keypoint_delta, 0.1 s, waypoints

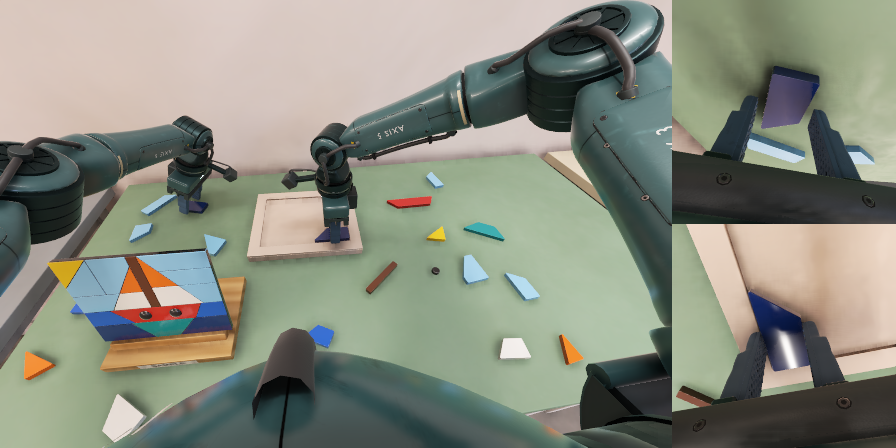R -4 425 391, 0 100 1, -10 0 100, 34. L -379 438 506, -42 91 6, -15 0 -99, 47. Base. Head -8 46. Camera 459, 0 72 70, 100 0 0

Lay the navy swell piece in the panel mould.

R500500500499500508501500492 L500500500500500500500500500 B500501500
